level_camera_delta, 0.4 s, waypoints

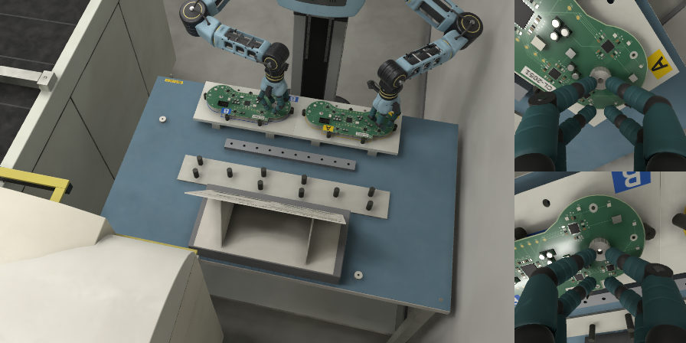R 17 1440 1104, -4 100 -7, 89 0 -46, 8, tips 18 -12 131, 19 13 132, -19 12 131, -19 -12 131. L 382 1440 1027, 4 100 -7, 84 0 55, 8, tips 18 13 131, 19 -11 131, -19 -12 131, -19 12 131. Base. Camera 1526, -2 86 50, 100 3 0

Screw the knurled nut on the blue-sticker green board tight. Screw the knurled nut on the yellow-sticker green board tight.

R490503519499636500502t501497501i500499499m500500500r500499500 L481504501500635500501t500499499i500498501r500500500 B500500500
